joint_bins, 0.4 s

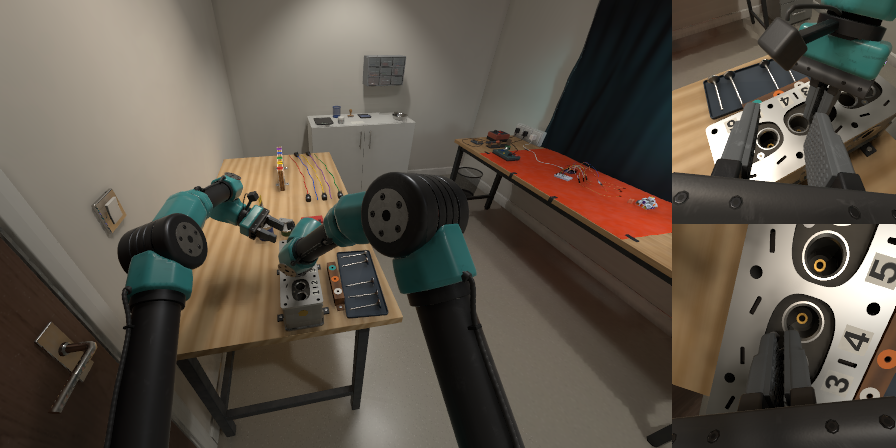R joints -30 53 99 -45 18 -148, 672 120 127, 33 27 -90, 60 -80 -1, 6. L joints 5 60 46 46 99 55, 740 184 214, -27 -90 -33, -91 35 -23, 40. Camera 58 -1 737, 81 -1 -59, -1 -100 0

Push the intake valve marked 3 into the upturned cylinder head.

127 127 127 133 130 124 124 128 128 128 128 128 128 108
